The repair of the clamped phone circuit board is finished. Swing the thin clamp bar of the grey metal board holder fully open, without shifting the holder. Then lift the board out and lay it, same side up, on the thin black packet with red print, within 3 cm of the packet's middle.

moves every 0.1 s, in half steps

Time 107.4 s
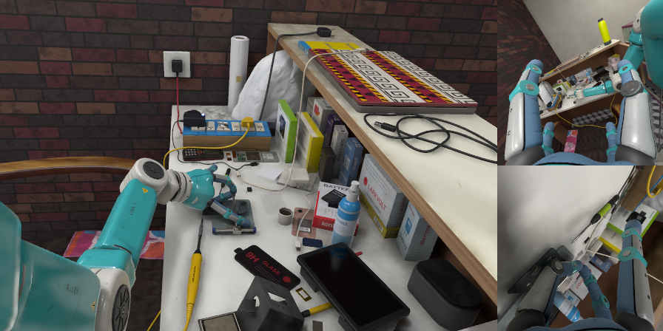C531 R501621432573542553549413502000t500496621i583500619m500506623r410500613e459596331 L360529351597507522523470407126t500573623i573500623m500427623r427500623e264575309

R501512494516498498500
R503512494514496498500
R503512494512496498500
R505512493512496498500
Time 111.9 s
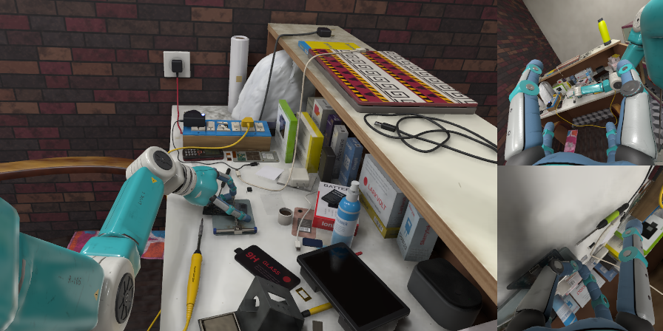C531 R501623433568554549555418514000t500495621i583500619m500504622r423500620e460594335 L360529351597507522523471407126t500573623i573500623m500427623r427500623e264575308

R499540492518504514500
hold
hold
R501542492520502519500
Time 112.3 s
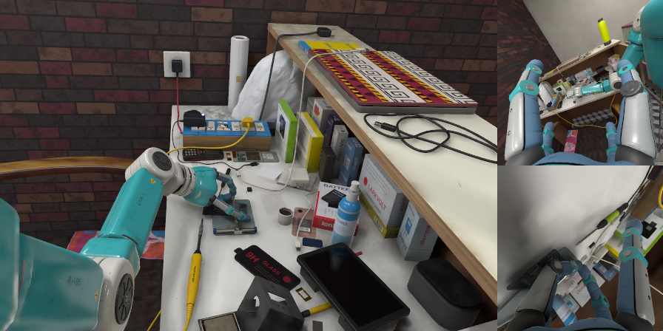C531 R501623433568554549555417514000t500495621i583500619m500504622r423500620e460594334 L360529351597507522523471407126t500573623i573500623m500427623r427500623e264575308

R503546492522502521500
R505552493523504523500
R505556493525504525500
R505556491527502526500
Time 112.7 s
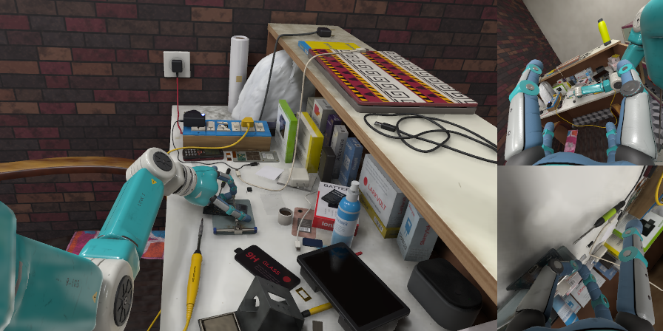C531 R501622433568553551556418511000t500494621i583500619m500504622r422500620e460594334 L359529350597507522523471407126t500573623i573500623m500427623r427500623e264575308

R503554490531500526500
R503552490533502526500
R503552490533502526500
Rr501500501
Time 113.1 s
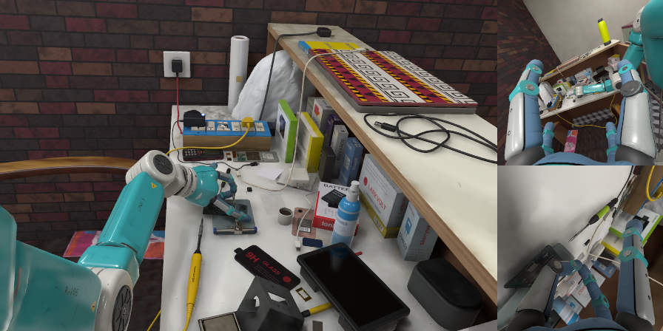C531 R501621432567550554557418505000t500494621i583500619m500504622r422500620e460596332 L359529351597507522523471407126t500573623i573500623m500427623r427500623e264575308

hold
hold
R503556490527500528500
R503552488529500528500
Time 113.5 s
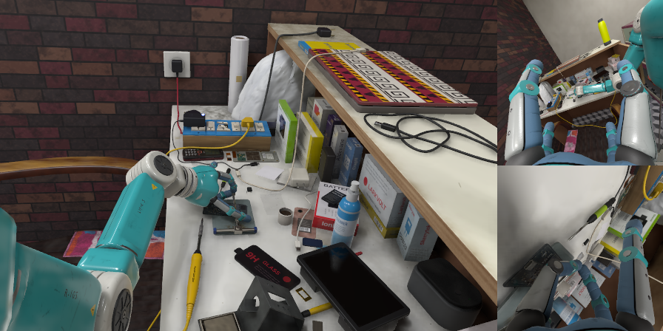C531 R501620432566550556558419504000t500494621i583500619m500504622r421500620e460596331 L359529351597507522523471407126t500573623i573500623m500427623r427500623e264575308

R503552488531500530500
R503552488531500530500
R503552488529500530500
R503552488527500529500
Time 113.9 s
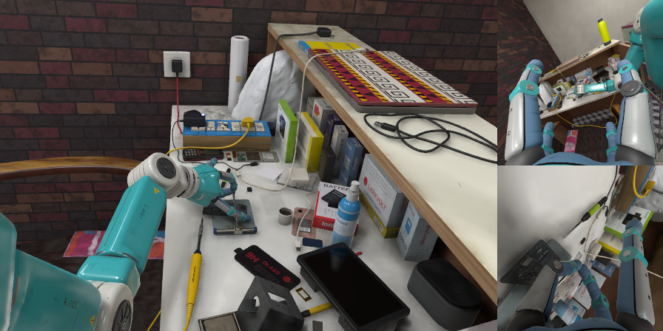C531 R501619432563549560561421499000t500494621i583500619m500504622r421500619e461598328 L360529351597507522523471407126t500573623i573500623m500427623r427500623e264575308

R503554488525500527500
hold
hold
hold
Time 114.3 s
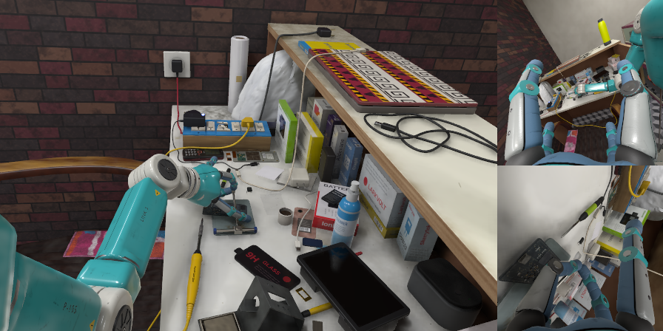C531 R501618431563548562562422498000t500494621i583500619m500504622r421500619e461598327 L359529351597507522523471407126t500573623i573500623m500427623r427500623e264575308

R503556490521500527500
R503550490523498529500
R503548488523498529500
R503546490523498529500
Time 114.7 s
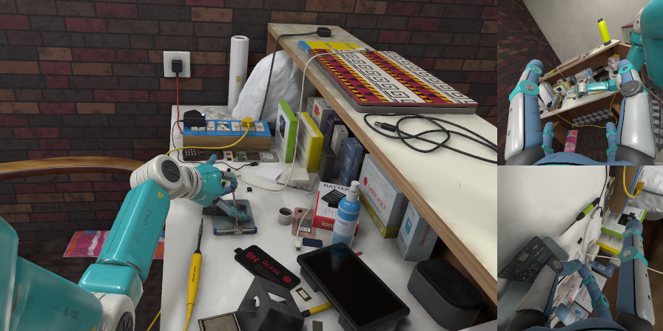C531 R501617431559548565565424497000t500494621i583500619m500504622r420500619e462599326 L360529351597507522523471407126t500573623i573500623m500427623r427500623e264575308

R503542490523498529500
R503542490521498527500
R503544492
R503546492515500522500
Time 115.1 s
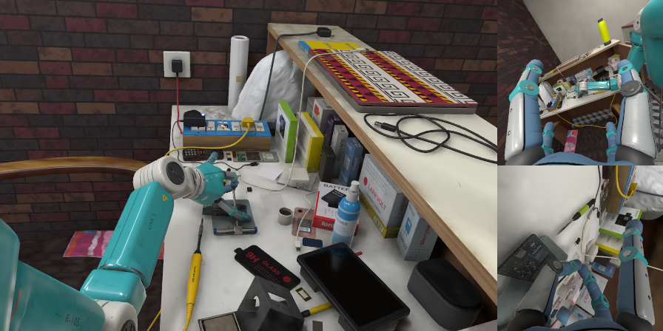C531 R501616431556548568568427495000t500494621i583500619m500504622r419500619e463600324 L360529351597507522523471407126t500573623i573500623m500427623r427500623e264575308

hold
hold
hold
R501544492516500520500
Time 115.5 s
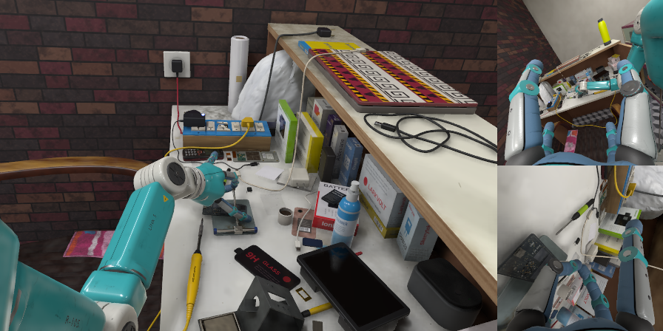C531 R501616430556547568568427494000t500494621i583500619m500504622r419500619e463600323 L360529351597507522523471407126t500573623i573500623m500427623r427500623e264575308

R501538490520500521500
R501532490520500521500
R501530490520498521500
R501526490520498519500
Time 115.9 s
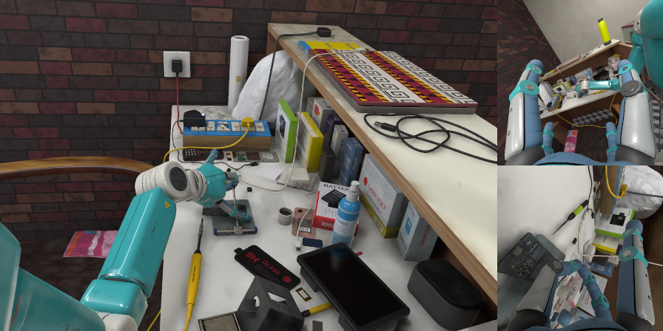C531 R501614430553544573570430491000t500494621i583500619m500504622r418500618e463602321 L360529351597507522523471407126t500573623i573500623m500427623r427500623e264575308

R501522490520500517500
R501520490518500516500
R501516490516498516500
R503512490516498514500
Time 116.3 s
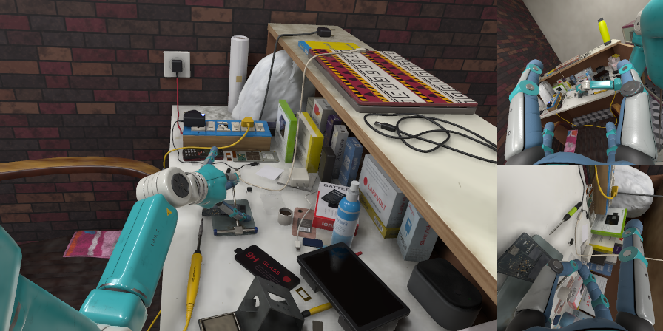C531 R501613429551540576573433487000t500494621i583500619m500504622r419500619e463603318 L360529351597507522523470407126t500573623i573500623m500427623r427500623e264575309

R503508490517498512500
hold
hold
hold
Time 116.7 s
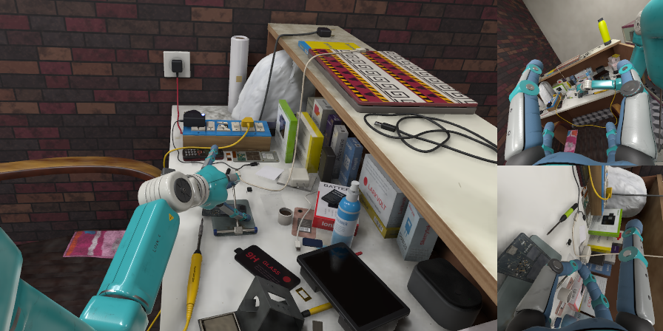C531 R501612428549537579574435485000t500494621i583500619m500504622r420500619e464604316 L360529351597507522523470407126t500573623i573500623m500427623r427500623e264575309

R503512494507498511500
R503508494506494513500
R503508494506492513500
R503506494508492513500
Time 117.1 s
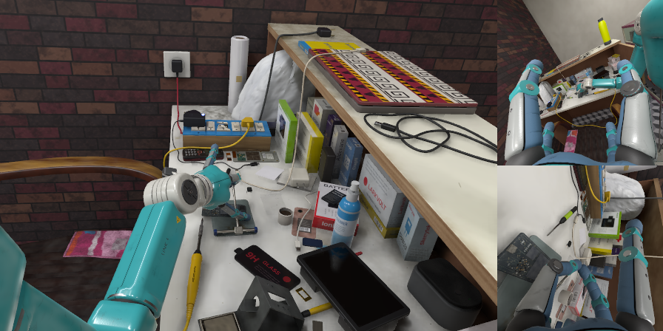C531 R501612428544538582578438487000t500494621i583500619m500504622r421500620e466604314 L360529351597507522523470407126t500573623i573500623m500427623r427500623e264575309

R503504494509492511500
R501504494507492511500t500525480m500468466r503500502
R500504496
hold
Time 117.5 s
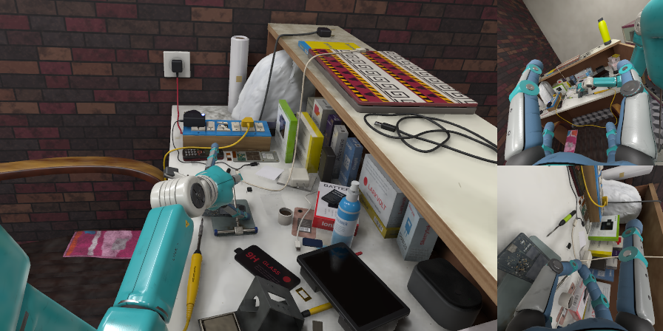C531 R501611427539537584580442489000t500494622i583500619m500504622r422500621e470604312 L360529351597507522523470407126t500573623i573500623m500427623r427500623e264575308

R500506498
hold
hold
R500502496
R500500496
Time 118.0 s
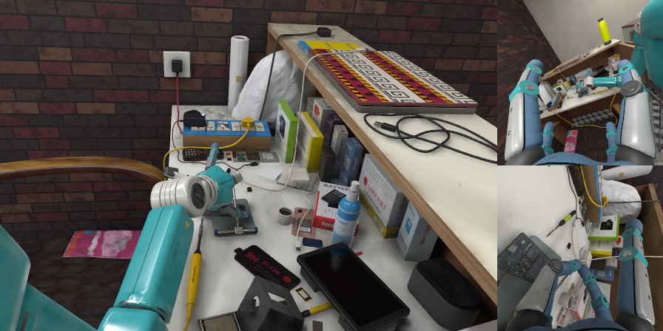C531 R501611427539537584581442489000t500494622i583500619m500504622r423500621e470604312 L360529351597507522523470407126t500573623i573500623m500427623r427500623e264575308

R500498496502500502500
R500496496
R500494496500500500500
R500494498
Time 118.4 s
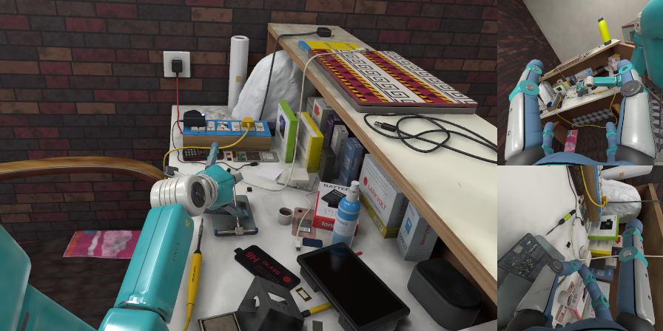C531 R501610427539538584580441489000t500494621i583500619m500504622r425500622e470604311 L360529351597507522523470407126t500573623i573500623m500427623r427500623e264575308

R500496498
hold
R500498500
hold
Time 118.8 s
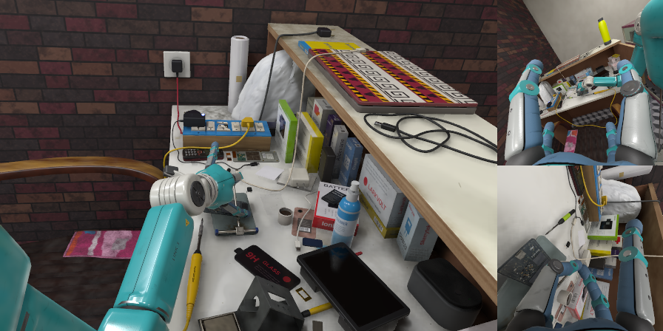C531 R501610426539538584580441489000t500495621i583500619m500504622r426500623e470604311 L360529351597507522523470407126t500573623i573500623m500427623r427500623e264575308

hold
hold
hold
hold
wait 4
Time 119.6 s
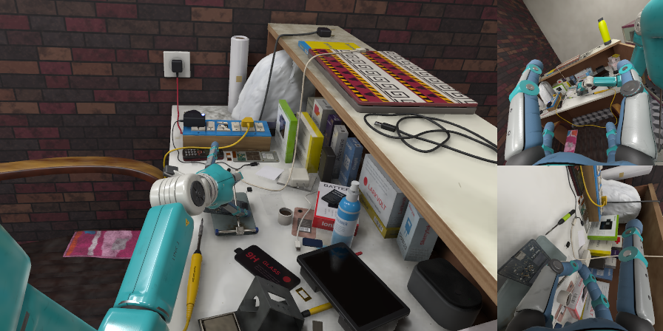C531 R501610427539538584580441489000t500495621i583500619m500504622r426500623e470604311 L360529351597507522523470407126t500573623i573500623m500427623r427500623e264575308

hold
hold
hold
hold
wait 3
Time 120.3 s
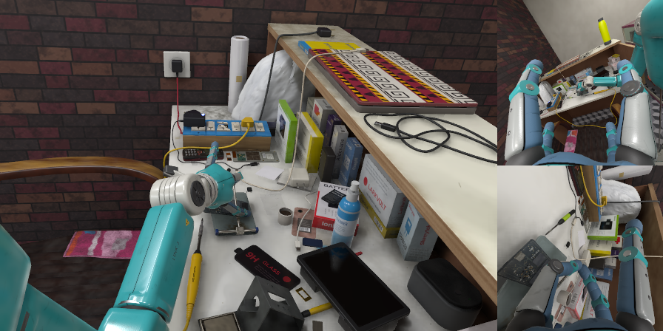C531 R501610427539538584580441489000t500495621i583500619m500504622r426500623e470604311 L360529351597507522523470407126t500573623i573500623m500427623r427500623e264575308

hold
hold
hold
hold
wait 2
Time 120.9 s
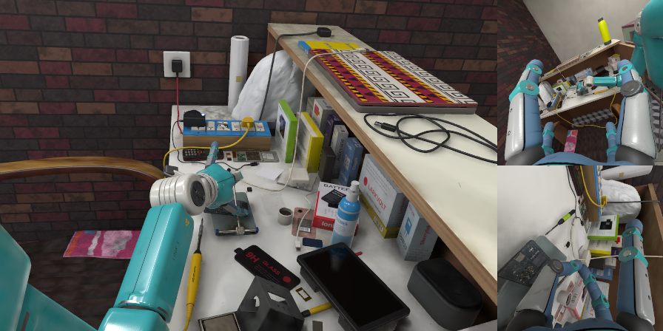C531 R501610427539538584580441489000t500495621i583500619m500504622r426500623e471604311 L360529351597507522523470407126t500573623i573500623m500427623r427500623e264575308

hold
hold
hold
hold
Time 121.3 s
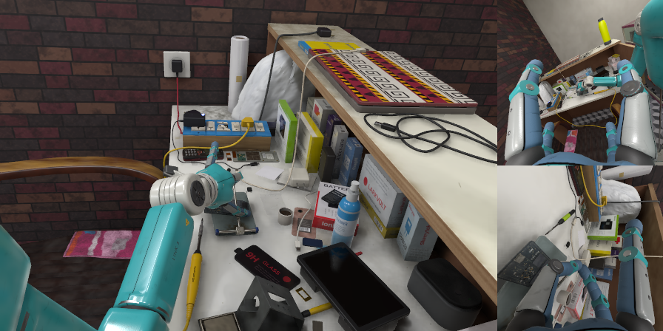C531 R501610427539538584580441489000t500495621i583500619m500504622r426500623e471604311 L360529351597507522523470407126t500573623i573500623m500427623r427500623e264575308

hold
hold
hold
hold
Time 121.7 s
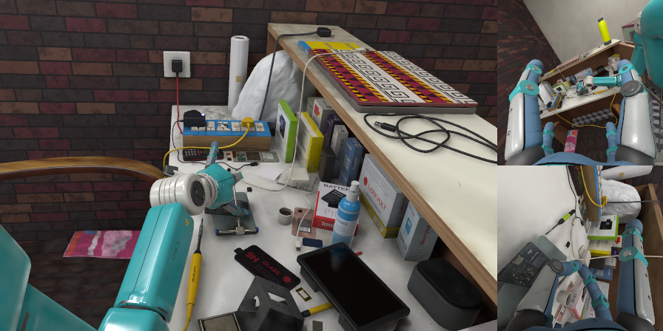C531 R501610427539538584580441489000t500495621i583500619m500504622r426500623e471604311 L360529351597507522523470407126t500573623i573500623m500427623r427500623e264575308

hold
R502502500
R502506500
R502510502501500504500
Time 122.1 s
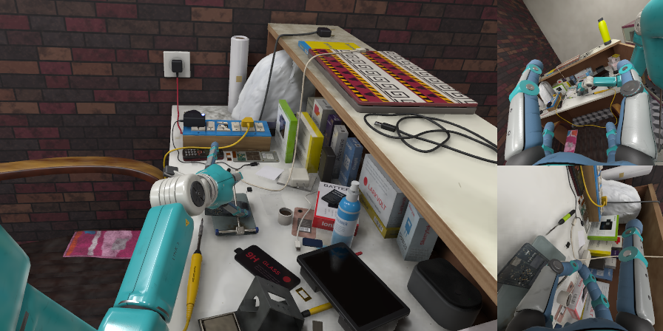C531 R501610427539538584580441489000t500495621i583500619m500504622r425500622e470604312 L360529351597507522523470407126t500573623i573500623m500427623r427500623e264575308

R502512500
R504512500500500504500
R504514499499500506500
hold
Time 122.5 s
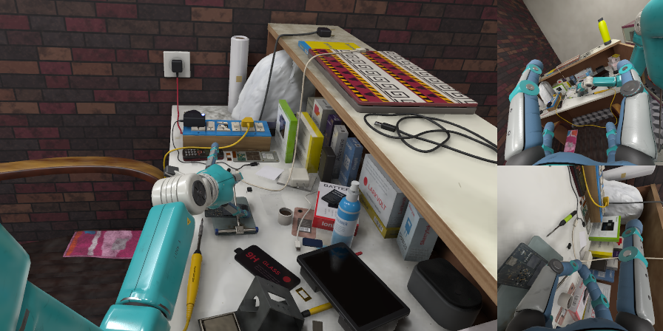C531 R501611428538539584581442490000t500494621i583500619m500504622r425500622e471604312 L360529351597507522523470407126t500573623i573500623m500427623r427500623e264575308

R502512496
hold
hold
hold
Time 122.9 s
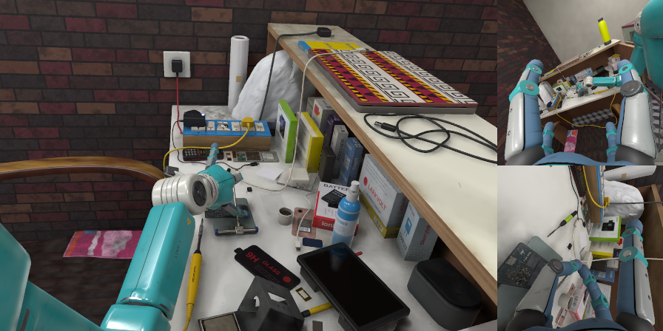C531 R501611428538539584581442491000t500494621i583500619m500504622r425500622e471604313 L360529351597507522523470407126t500573623i573500623m500427623r427500623e264575308

R502512498498504500500
R502514500494508497500
R500516500495512495500
R500516500493512495500
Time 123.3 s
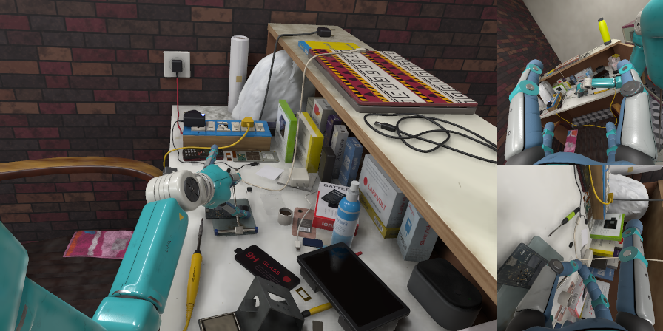C531 R501613429544541580577437489000t500494621i583500619m500504622r426500622e468603315 L360529351597507522523470407126t500573623i573500623m500427623r427500623e264575308

R500518500490510497500
R500520500490508499500
R500522500488508499500
R500524500488508499500
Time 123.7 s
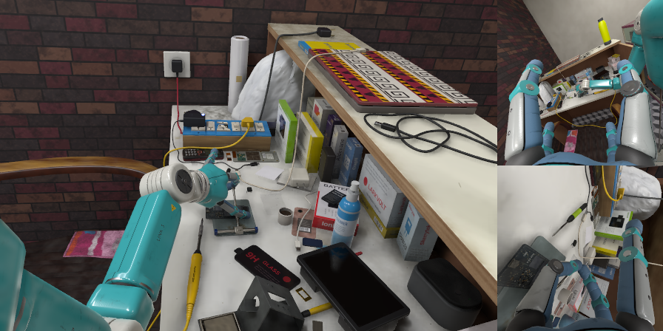C531 R501615430550545574573432492000t500495621i583500619m500504622r428500623e465602319 L360529351597507522523470407126t500573623i573500623m500427623r427500623e264575308

R500526500488510499500e494494513
R500528498490510501500e494496513
R500524496494506503500
R501522494
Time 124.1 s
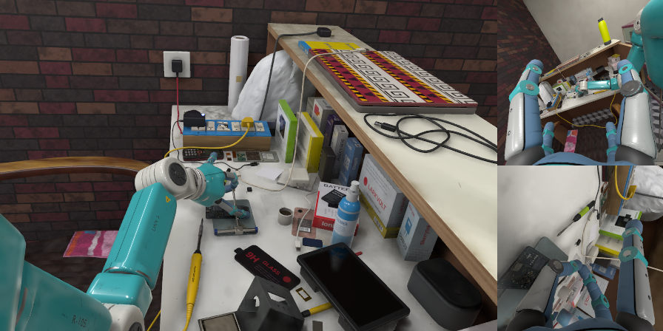C531 R501616431554548569569428496000t500495621i583500619m500504622r429500624e465601323 L360529351597507522523470407126t500573623i573500623m500427623r427500623e264575308

hold
hold
R501524494497506506500
R501530494491506505500
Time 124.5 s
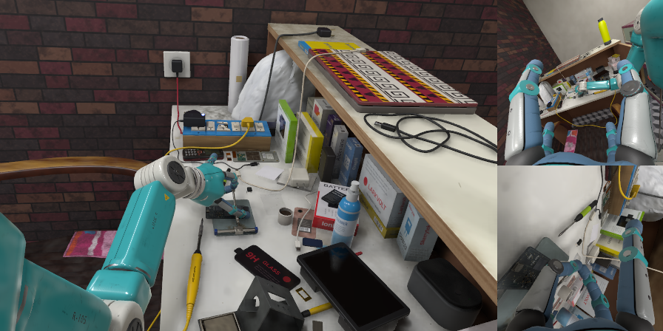C531 R501617431556550566568427498000t500495621i583500619m500504622r430500624e464600324 L360529351597507522523470407126t500573623i573500623m500427623r427500623e264575309

R501534494489506505500
R501538494489506505500
R501540494489506505500
R501542492489506507500
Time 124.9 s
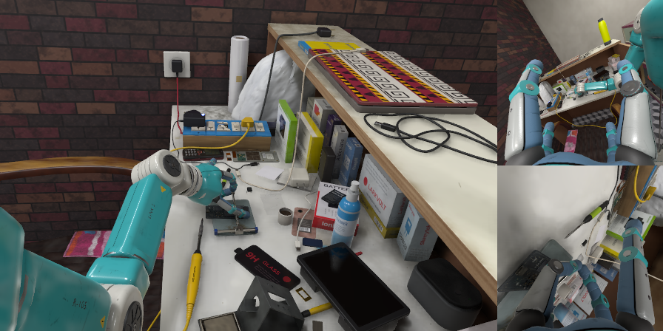C531 R501619432560554560564423505000t500495621i583500619m500504622r432500625e464598328 L360529351597507522523470407126t500573623i573500623m500427623r427500623e264575309

R501542492491506509500
R501540492493504511500
R501540490492504513500
R501540490492504515500
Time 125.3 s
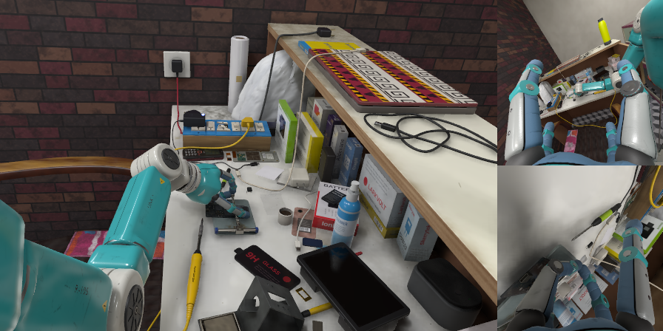C531 R500621432561559553562423515000t500495621i583500619m500504622r433500625e463596331 L360529351597507522523470407126t500573623i573500623m500427623r427500623e264575308

R501540492492504515500
R501540492494504515500
R501540490494504513500
R501540492494504513500
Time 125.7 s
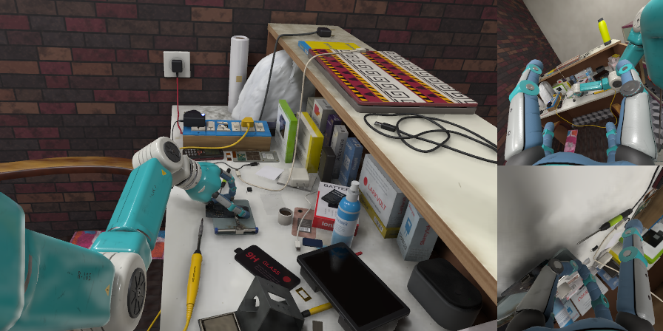C531 R500623432561564546561425524000t500494622i583500619m500504622r434500625e463593335 L360529351597507522523470407126t500573623i573500623m500427623r427500623e264575308

R501532492494504513500
R501522492497504512500
R501514494497506510500
R500506496495504507500
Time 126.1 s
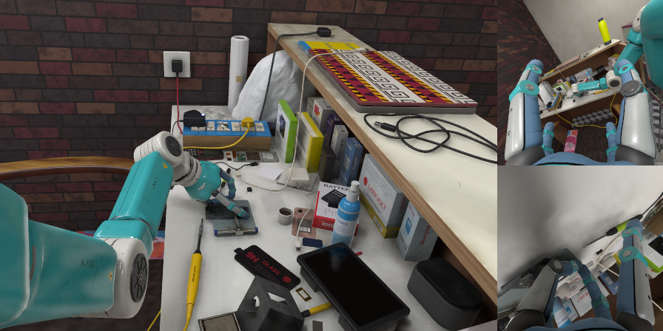C531 R500624432561569539562428531000t500495621i583500619m500504622r430500624e463590339 L360529351597507522523470407126t500573623i573500623m500427623r427500623e264575309

R500496498493502505500
R500490500492502501500
R502488500t500521483i501500499m500469470
R500490500t500516489m500476479r502500501
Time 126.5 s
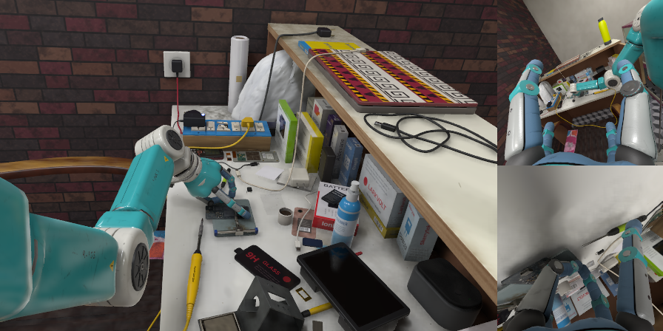C531 R500623432561571535562430534000t500495621i582500619m500504622r425500622e463588341 L360529352597507522523470407126t500573623i573500623m500427623r427500623e264575309

Rt500510494i500500499m500483488r503500501
R500496500500500500500t500509494m500484488r502500500
Ri503500498r500500499
Rr498500499
hold
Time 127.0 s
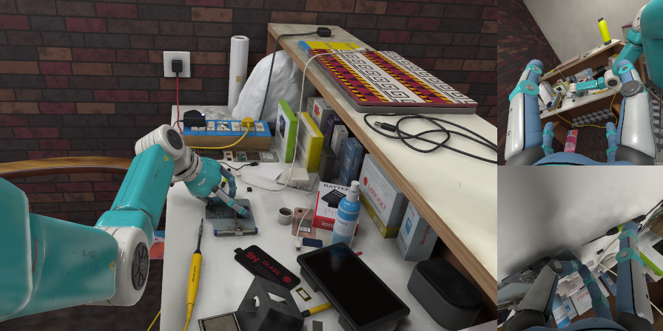C531 R500623433561571535563430534000t500495621i580500621m500505622r427500622e463588341 L360529352597507522523470407126t500573623i573500623m500427623r427500623e264575309

L500502498
Re502512500 L500510498e496510498
Re504522502 L500520498e494518499
R500496498e502530502 L500526498e494526501
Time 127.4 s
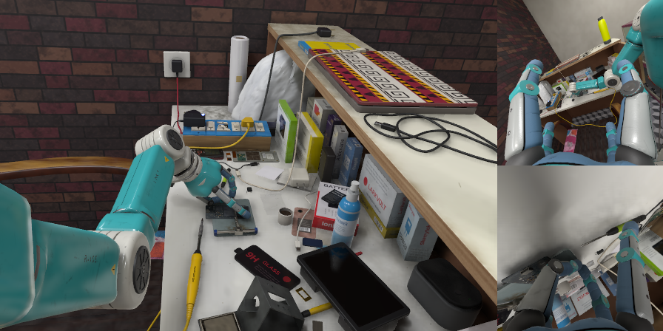C531 R500624433561571535563430534000t500495621i580500621m500505622r425500622e463590341 L360532352597507522523470407126t500573623i573500623m500427623r427500623e264577308

R500492500e501532504 L500528498e496530501
Re501536506 L500532498e496534503
Re501536506 L500534498e496536503
R500496498e501536506 L500534498e496536501
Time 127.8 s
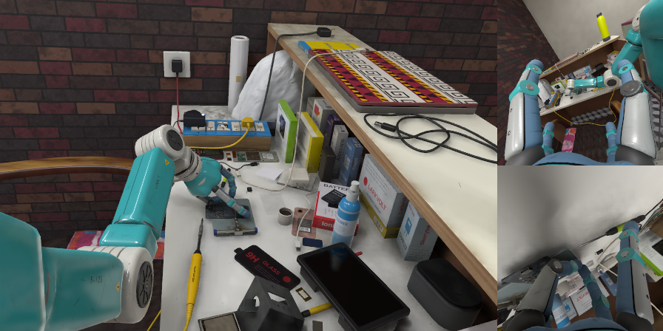C531 R500623433561571535563430534000t500494621i580500620m500504622r425500622e464598342 L360540352597507522523470407126t500573623i573500623m500427623r427500623e263584309

R500496498e501532506 L500532498e496532501
Re501526506 L498526498e496528501
Re501520506 L500520498e496520501
R500498498 L500512498e498512500
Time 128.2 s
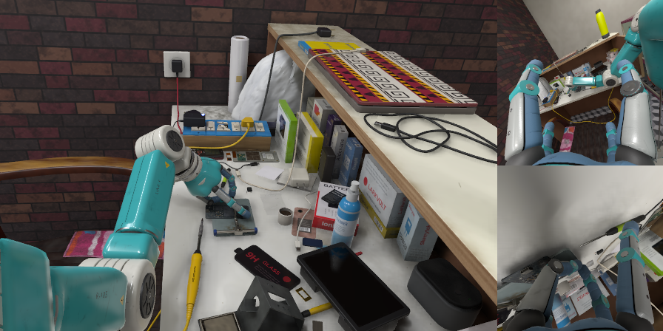C531 R500623433561571535563430534000t500494621i580500620m500505622r425500622e464604344 L360546352597507522523470407126t500573623i573500623m500427623r427500623e262590309

hold
hold
R500496500498506500500
R500496500498510500500 L500498498
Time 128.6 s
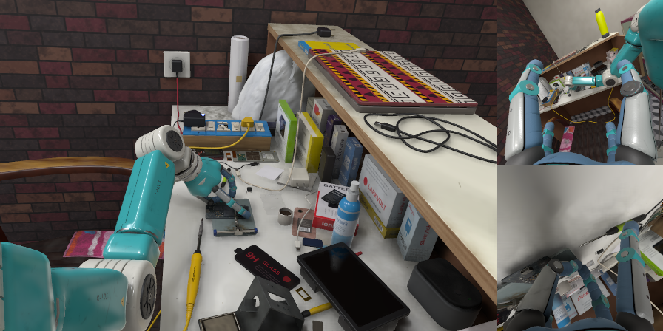C531 R500623433561571534563430533000t500494621i580500620m500505622r425500622e464604344 L360547352597507522523471407126t500573623i573500623m500427623r427500623e262591309

R500494500498512500500t500511493i504500497m500481486
R498494500498514500500t500510494m500483488
R498494500498514500500
R498494502498512500500
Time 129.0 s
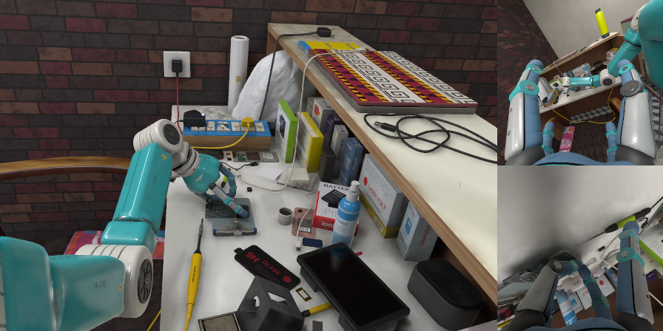C531 R500623433564572527566430528000t500494621i580500620m500505622r425500622e462601348 L360547352597507522523470407126t500573623i573500623m500427623r427500623e262591309

hold
hold
hold
hold
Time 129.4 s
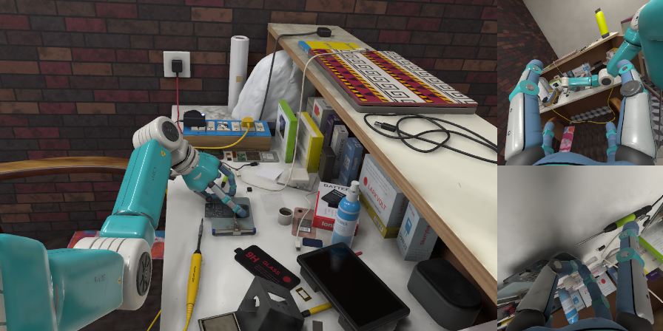C531 R500623433565572524567430527000t500494621i580500620m500505622r425500622e462599349 L360547352597507522523470407126t500573623i573500623m500427623r427500623e262591309

hold
R500498498
hold
hold
